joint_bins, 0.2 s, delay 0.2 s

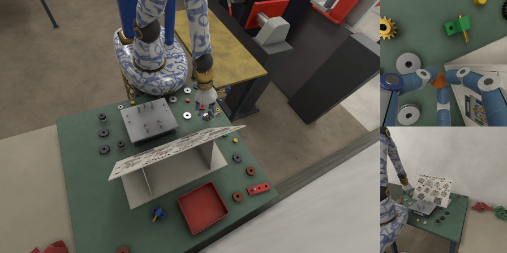R joints -29 19 -8 137 18 1 51, 440 141 73, 38 11 -92, 65 -74 18, 15, tips 0 -17 146, 9 5 144, -16 9 147. Torso joints 575. Base. Camera 782 -200 725, -42 31 -85, 42 90 12

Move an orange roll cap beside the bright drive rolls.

196 139 182 136 71 116 127 0 128 128 128 128 128 128 128 128 128 128 128 128 128
